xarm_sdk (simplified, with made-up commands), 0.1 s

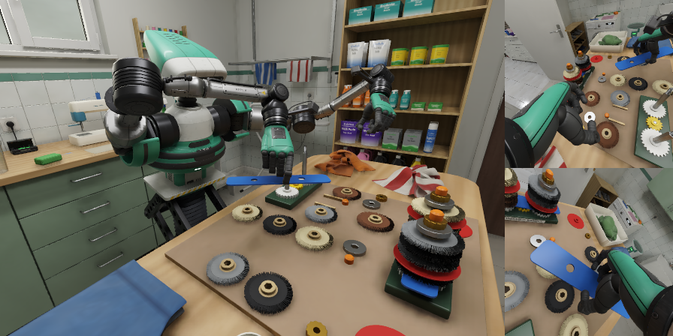R 503 -20 162, -3 -2 -100, 72 -69 -1, 30, tips 17 17 108, 16 79 108, 6 45 62, -10 43 56, -22 42 51. L 566 311 231, -27 -32 -91, -74 67 -1, 24, tips 17 -20 106, 17 -74 108, 6 -44 74, -10 -40 66, -21 -39 60. Base. Camera 859 -482 413, -66 66 -35, 71 70 -3
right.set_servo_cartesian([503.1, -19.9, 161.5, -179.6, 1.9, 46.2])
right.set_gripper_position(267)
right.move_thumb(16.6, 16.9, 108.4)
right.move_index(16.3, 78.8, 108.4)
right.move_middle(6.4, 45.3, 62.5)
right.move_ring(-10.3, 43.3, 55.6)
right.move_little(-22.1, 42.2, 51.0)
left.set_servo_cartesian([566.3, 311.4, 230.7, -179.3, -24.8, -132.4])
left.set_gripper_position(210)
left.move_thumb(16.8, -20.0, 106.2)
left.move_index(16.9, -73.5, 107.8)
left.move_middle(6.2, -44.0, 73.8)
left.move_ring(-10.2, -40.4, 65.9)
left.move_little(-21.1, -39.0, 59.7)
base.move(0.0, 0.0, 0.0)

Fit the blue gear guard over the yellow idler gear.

right.set_servo_cartesian([493.3, 2.7, 180.3, -179.6, 1.8, 55.7])
right.set_gripper_position(131)
right.move_thumb(16.2, 33.8, 102.4)
right.move_index(18.9, 60.8, 101.3)
right.move_middle(6.4, 44.6, 63.3)
right.move_ring(-10.5, 42.7, 55.8)
right.move_little(-21.5, 41.8, 51.0)
left.set_servo_cartesian([565.9, 311.3, 231.2, -179.3, -24.7, -132.4])
left.set_gripper_position(215)
left.move_index(16.8, -73.6, 107.7)
left.move_middle(6.2, -44.0, 73.6)
left.move_ring(-10.3, -40.6, 65.4)
left.move_little(-20.7, -39.0, 59.7)
